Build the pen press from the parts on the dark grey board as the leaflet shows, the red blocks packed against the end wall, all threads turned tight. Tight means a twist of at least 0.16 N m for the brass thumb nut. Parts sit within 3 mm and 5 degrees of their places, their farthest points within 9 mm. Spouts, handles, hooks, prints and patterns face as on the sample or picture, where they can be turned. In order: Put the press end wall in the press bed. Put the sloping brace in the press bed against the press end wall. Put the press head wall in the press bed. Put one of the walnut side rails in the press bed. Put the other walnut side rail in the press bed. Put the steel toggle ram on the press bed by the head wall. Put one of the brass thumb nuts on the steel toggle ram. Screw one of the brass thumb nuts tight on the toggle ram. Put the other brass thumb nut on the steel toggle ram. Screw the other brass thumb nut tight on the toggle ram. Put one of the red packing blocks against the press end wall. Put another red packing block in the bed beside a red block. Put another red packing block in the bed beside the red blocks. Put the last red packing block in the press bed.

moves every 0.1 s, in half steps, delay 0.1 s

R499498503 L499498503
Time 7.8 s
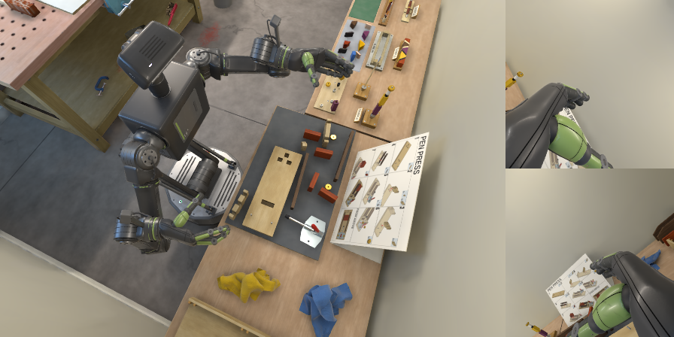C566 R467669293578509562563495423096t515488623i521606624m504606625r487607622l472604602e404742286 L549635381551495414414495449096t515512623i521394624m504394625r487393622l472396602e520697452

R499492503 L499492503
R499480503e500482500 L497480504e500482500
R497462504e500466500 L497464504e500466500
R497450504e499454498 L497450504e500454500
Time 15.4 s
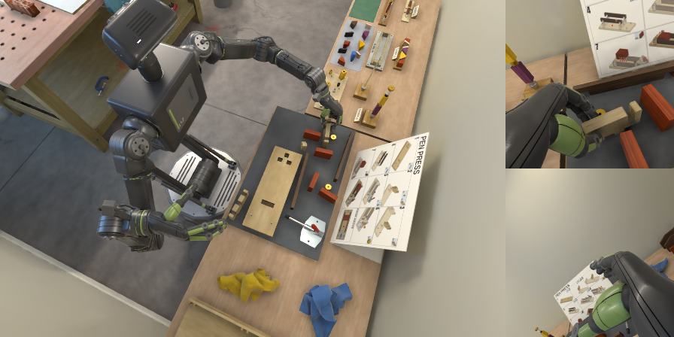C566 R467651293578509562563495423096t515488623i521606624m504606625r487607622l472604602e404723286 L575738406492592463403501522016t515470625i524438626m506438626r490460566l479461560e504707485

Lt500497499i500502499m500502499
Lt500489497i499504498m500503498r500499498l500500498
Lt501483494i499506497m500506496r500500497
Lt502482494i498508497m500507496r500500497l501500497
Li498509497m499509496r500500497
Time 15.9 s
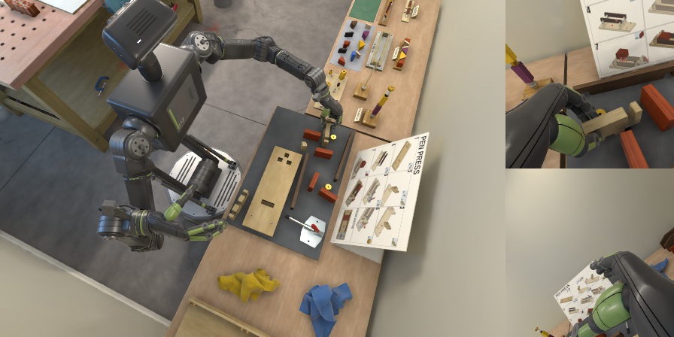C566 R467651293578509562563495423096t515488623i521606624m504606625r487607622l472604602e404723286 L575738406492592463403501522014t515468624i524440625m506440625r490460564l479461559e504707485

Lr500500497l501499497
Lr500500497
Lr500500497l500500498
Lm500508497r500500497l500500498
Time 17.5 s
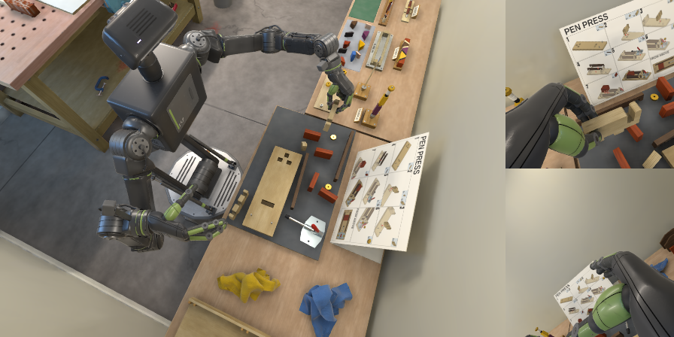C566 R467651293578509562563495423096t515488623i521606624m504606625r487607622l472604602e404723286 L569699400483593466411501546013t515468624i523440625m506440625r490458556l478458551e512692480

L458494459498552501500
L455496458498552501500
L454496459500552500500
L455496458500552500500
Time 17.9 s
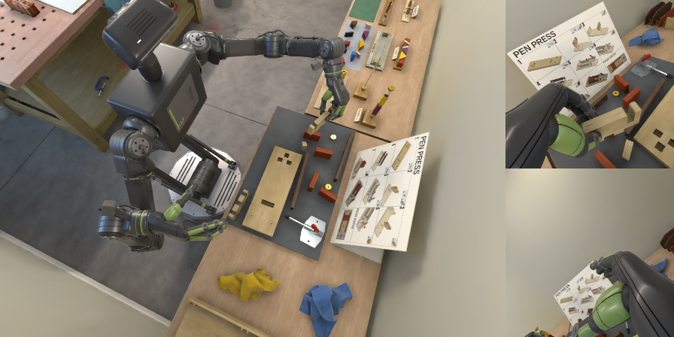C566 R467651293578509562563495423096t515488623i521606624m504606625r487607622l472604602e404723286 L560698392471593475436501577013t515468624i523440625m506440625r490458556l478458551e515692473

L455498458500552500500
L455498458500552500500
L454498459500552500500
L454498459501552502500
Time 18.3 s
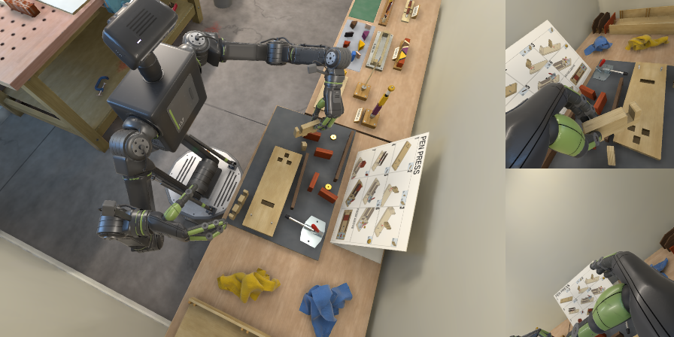C566 R467651293578509562563495423096t515488623i521606624m504606625r487607622l472604602e404723286 L550698383464593488470501595013t515468624i523440625m506440625r490458556l478458551e518691462

L454498459500552500500
L454500459500550500500
L454502459500550500500
L455518460500550500500
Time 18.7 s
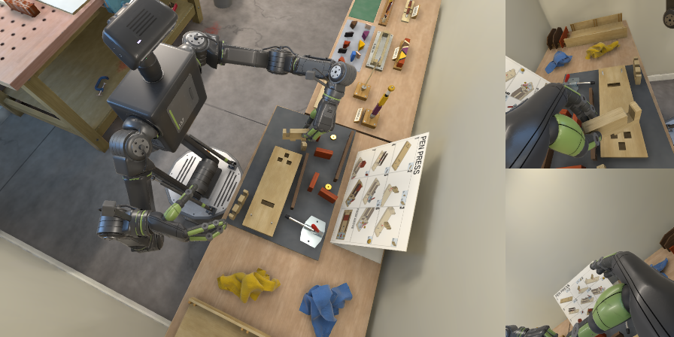C566 R467651293578509562563495423096t515488623i521606624m504606625r487607622l472604602e404723286 L540699374462593503509500600013t515468624i523440625m506440625r490458556l478458551e519688448

L458544463500546500500
L467572472501532502500
L483592489501514502500
L494598501498504501500e489548508
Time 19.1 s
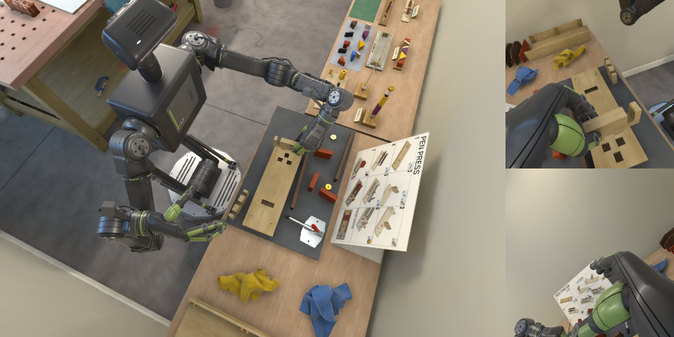C566 R467651293578509562563495422096t515488623i521606624m504606625r487607622l472604602e404723286 L533711366464592514537500593013t515468624i523440625m506440625r490458556l478458551e517690435

L498592505e490540512
L499574503
L498554501
L496530502
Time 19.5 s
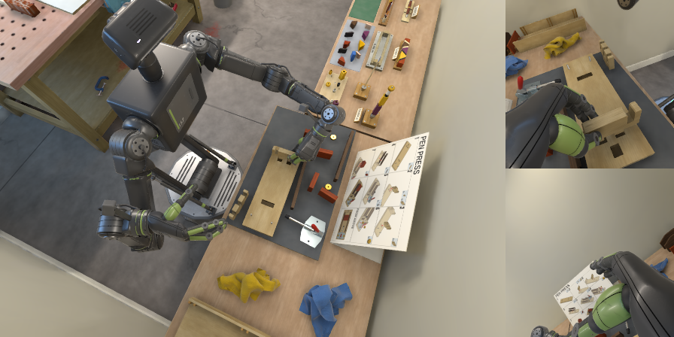C566 R467651293578509562563495423096t515488623i521606624m504606625r487607622l472604602e404723286 L533728367464592514538501593013t515468624i523440625m506440625r490458556l478458551e515699437

hold
L499500503
hold
hold
L497500504
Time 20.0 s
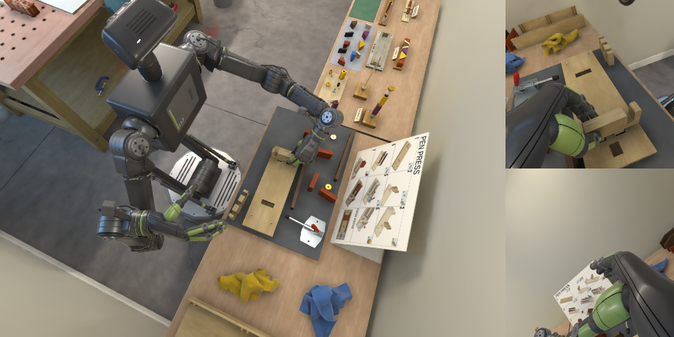C566 R467651293578509562563495423096t515488623i521606624m504606625r487607622l472604602e404723286 L532732366464592514537501593013t515468624i523440625m506440625r490458556l478458551e514701437

L497502504500502500500
L496504505499504503500
L496502505
hold
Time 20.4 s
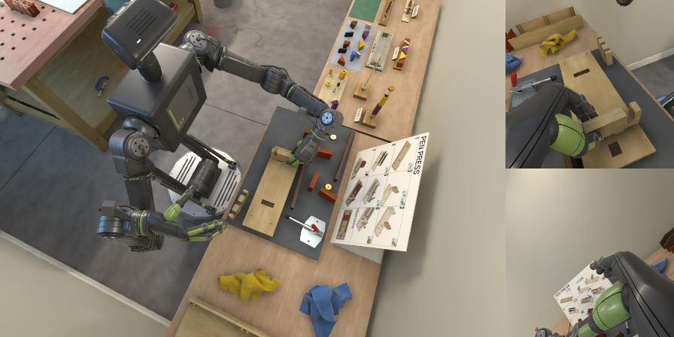C566 R467651293578509562563495423096t515488623i521606624m504606625r487607622l472604602e404723286 L532733367463592514539501592013t515468624i523440625m506440625r490458556l478458551e514702437

L499498503
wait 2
L496496505497500495500
L492496506495500491500
L494500505496500493500
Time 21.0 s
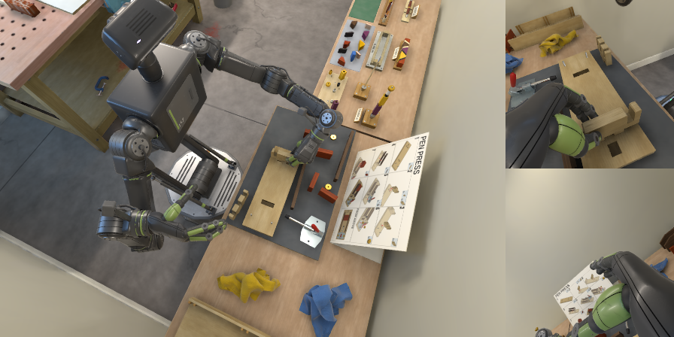C566 R467651293578509562563495423096t515488623i521606624m504606625r487607622l472604602e404723286 L531733367465593514539501592013t515468624i523440625m506440625r490458556l478458551e514702437

L497506504
L498508501
L498508501
hold
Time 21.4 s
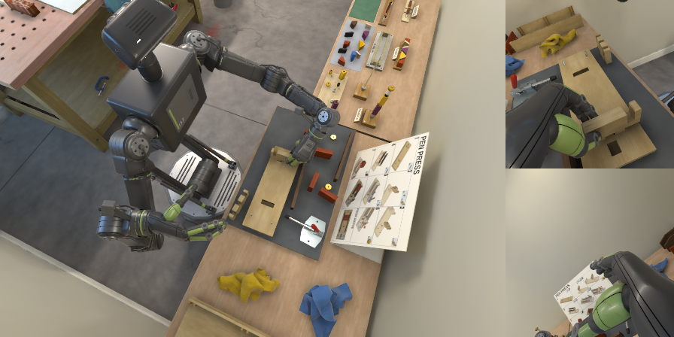C566 R467651293578509562563495423096t515488623i521606624m504606625r487607622l472604602e404723286 L531734367468594512539502592013t515468624i523440625m506440625r490458556l478458551e514704439

L497506504
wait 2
L497502504
L499496503498500501500
L499492503
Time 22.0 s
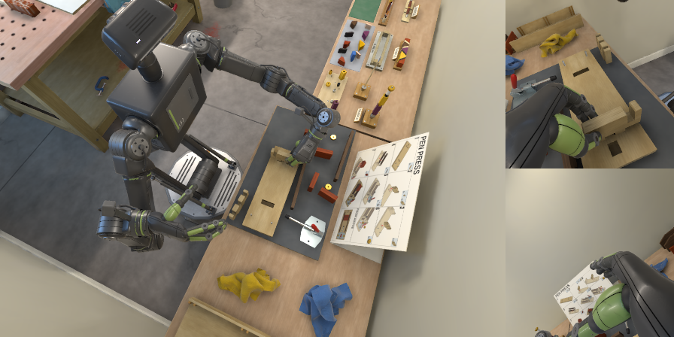C566 R467651293578509562563495423096t515488623i521606624m504606625r487607622l472604602e404723286 L531734367467594512539502592013t515468624i523440625m506440625r490458556l478458551e514704439

L501488502497500499500
L501488502
hold
L499494503
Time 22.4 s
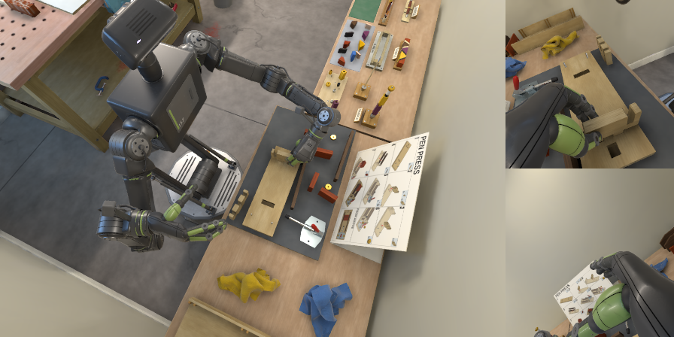C566 R467651293578509563563495423096t515488623i521606624m504606625r487607622l472604602e404723286 L531733367468594511539503592013t515468624i523440625m506440625r490458556l478458551e514704439

hold
L501496502501500502500
L503496501503500505500
L504498498506502511500
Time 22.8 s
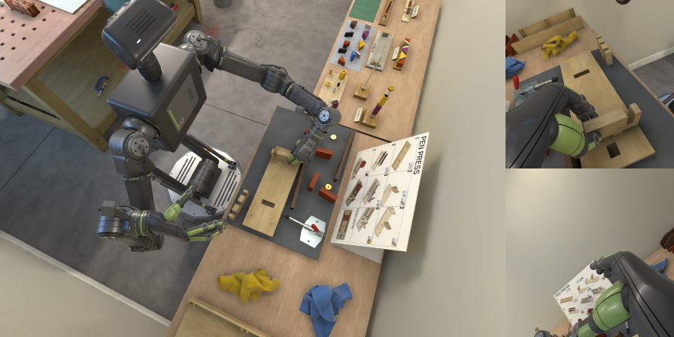C566 R467651293578509562563495423096t515488623i521606624m504606625r487607622l472604602e404723286 L532733367467594511539503592013t515468624i523440625m506440625r490458556l478458551e514703439

L505498497507502514500i500508498r500499500
L505498497506502512500
L504498500504502507500
L501496502
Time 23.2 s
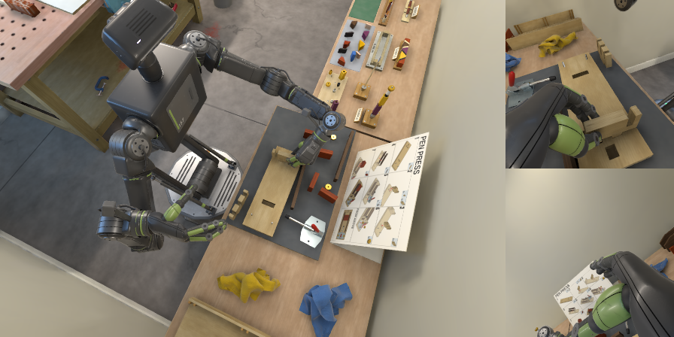C566 R467651293578509562563495422096t515488623i521606624m504606625r487607622l472604602e404723286 L532733366459590516540502592013t515468624i524440626m506440625r490457556l478458551e514700433

hold
hold
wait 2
L497500504
hold
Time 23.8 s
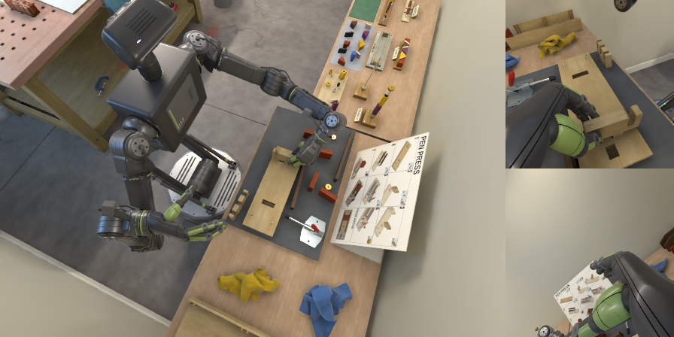C566 R467651293578509562563495423096t515488623i521606624m504606625r487607622l472604602e404723286 L533733366459590516540502591013t515468624i524440626m506440625r490457556l478458551e514700432

hold
L499498503
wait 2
L503498501500496504500
L504498500500494509500
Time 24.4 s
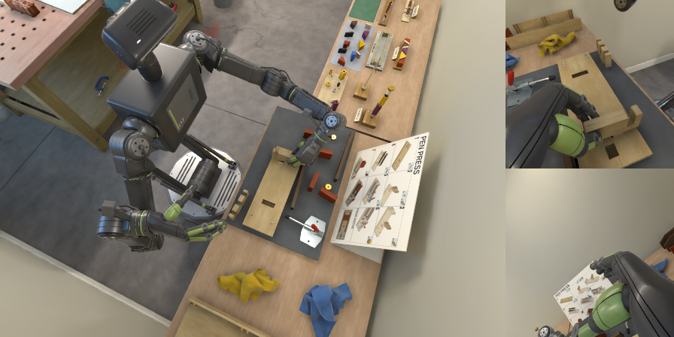C566 R467651293578509562563495423096t515488623i521606624m504606625r487607622l472604602e404723286 L533733366459590516540502591013t515468624i524440626m506440625r490457556l478458551e514700432

Lt502483494i498508497
L501498502
hold
hold
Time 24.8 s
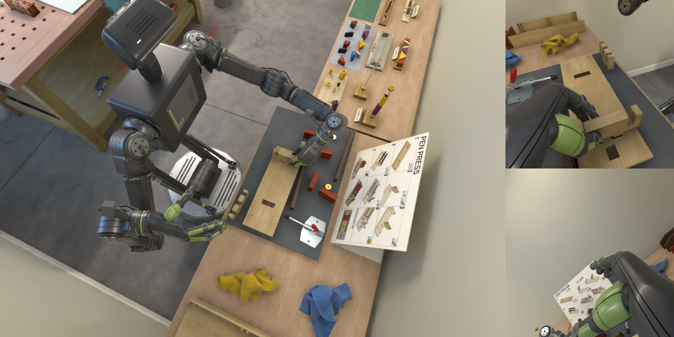C566 R467651293578509562563495423096t515488623i521606624m504606625r487607622l472604602e404723286 L533733366454588515538503593013t515468624i524440625m506440625r490457556l478458551e514699431

L496496505496500493500
L494494505494500488500
L494498505
L497504504
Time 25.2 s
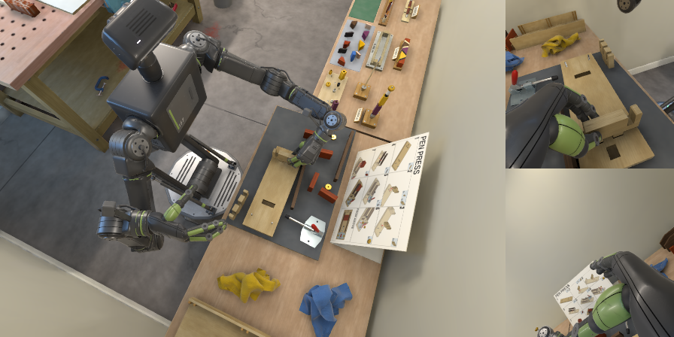C566 R467651293578509563563495423096t515488623i521606624m504606625r487607622l472604602e404723286 L533733366459590513538504592013t515468624i524440625m506440625r490457556l478458551e514701434

L498508501
L498508501
hold
hold
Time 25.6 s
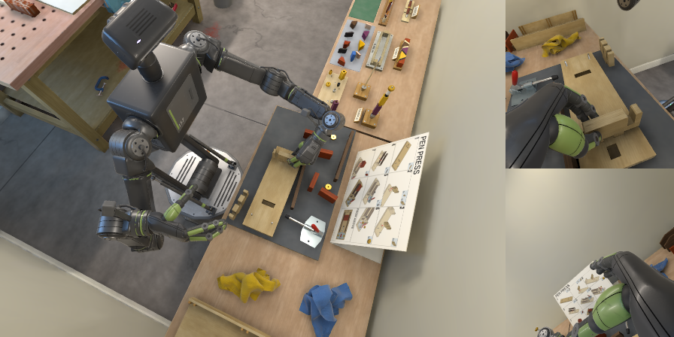C566 R467651293578509562563495423096t515488623i521606624m504606625r487607622l472604602e404723286 L533734366460591513538504592013t515468624i524440625m506440625r490457556l478458551e514702434

hold
L497506504t504473489i498513495m500513494
L497512504t506462481i497519492m499519490
L497514504t506461480i496520491
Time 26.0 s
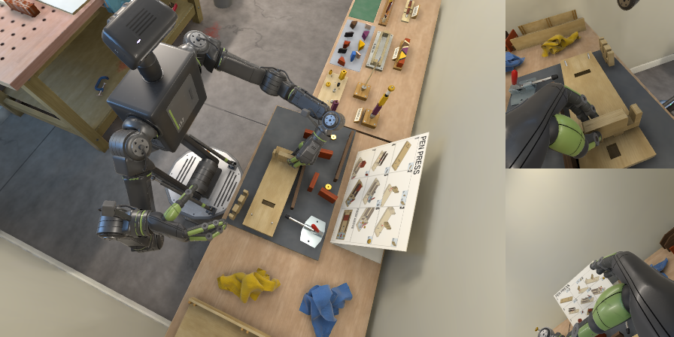C566 R467651293578509562563495423096t515488623i521606624m504606625r487607622l472604602e404723286 L533735366460591513538504592012t515468624i524440625m506440625r490457556l478458551e514702434

L497516504m500520490
L497516504m502519490
L498520505i498521491
L498522505
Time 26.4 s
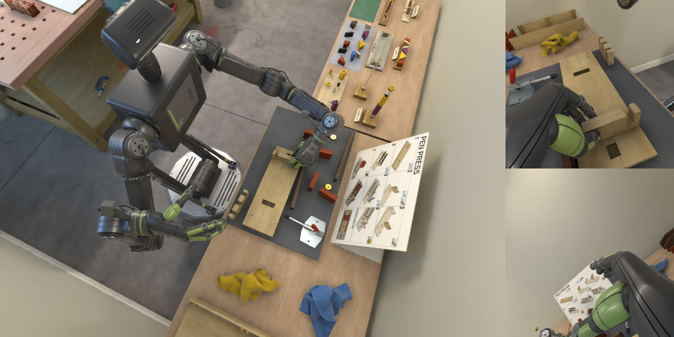C566 R467651293578509562563495423096t515488623i521606624m504606625r487607622l472604602e404723286 L533737366460591513538504592011t514466624i521440625m502440625r490457556l478458551e513702433

L496520505
L496520505502500499500
hold
hold
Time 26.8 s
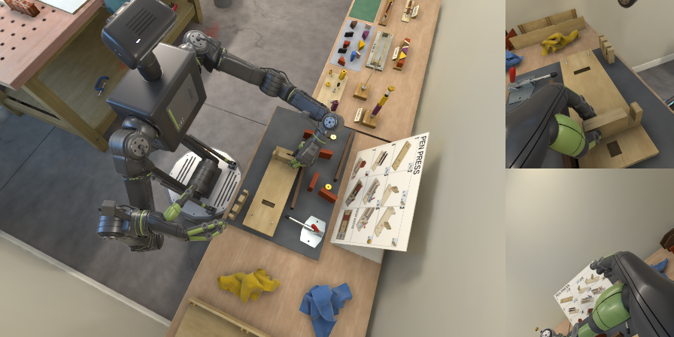C566 R467651293578509563563495423096t515488623i521606624m504606625r487607622l472604602e404723286 L533738366460591512538504592011t517467624i521440625m509440625r490457556l478458551e513703433

hold
L496522505
L496524505
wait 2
L497512504t502470487i499516494m496515493
L499500503500498500500t500489497i500505498m498505498
